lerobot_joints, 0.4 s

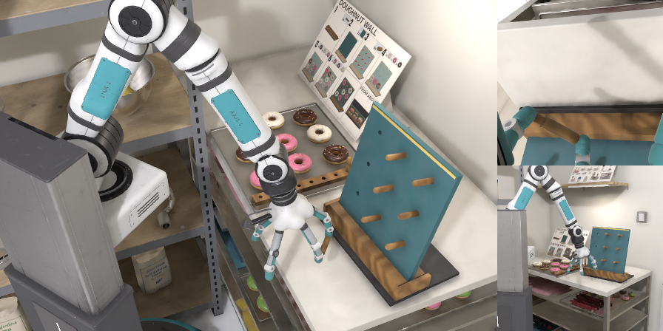R joints 64 21 131 -10 12 -48, 253 -412 96, 9 -26 -96, 99 -10 12, 158, tips 0 -119 127, 111 -36 130, 69 94 129, -35 55 149, -57 -17 148. Torso joints 734. Base. Camera -563 -835 1146, 62 43 -66, 54 -84 -3
{"j1.pos": 63.8, "j2.pos": 20.8, "j3.pos": 131.4, "j4.pos": -9.6, "j5.pos": 11.8, "j6.pos": -48.2, "grip.pos": 100, "thumb_x.pos": 0.0, "thumb_y.pos": -118.5, "thumb_z.pos": 126.9, "index_x.pos": 111.0, "index_y.pos": -36.1, "index_z.pos": 129.7, "middle_x.pos": 69.0, "middle_y.pos": 94.5, "middle_z.pos": 129.5, "ring_x.pos": -35.3, "ring_y.pos": 55.1, "ring_z.pos": 148.5, "little_x.pos": -56.6, "little_y.pos": -17.0, "little_z.pos": 148.3, "t1.pos": 733.9, "forward.pos": 0.0, "left.pos": 0.0, "turn_left.pos": 0.0}

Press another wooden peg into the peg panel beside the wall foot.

{"j1.pos": 65.4, "j2.pos": 23.3, "j3.pos": 126.6, "j4.pos": -4.9, "j5.pos": 22.3, "j6.pos": -69.9, "grip.pos": 100, "thumb_x.pos": 0.0, "thumb_y.pos": -118.4, "thumb_z.pos": 126.9, "index_x.pos": 111.6, "index_y.pos": -36.3, "index_z.pos": 129.0, "middle_x.pos": 68.6, "middle_y.pos": 94.3, "middle_z.pos": 129.4, "ring_x.pos": -35.5, "ring_y.pos": 49.3, "ring_z.pos": 148.9, "little_x.pos": -53.8, "little_y.pos": -11.4, "little_z.pos": 148.2, "t1.pos": 733.9, "forward.pos": 0.1, "left.pos": 0.0, "turn_left.pos": 0.0}
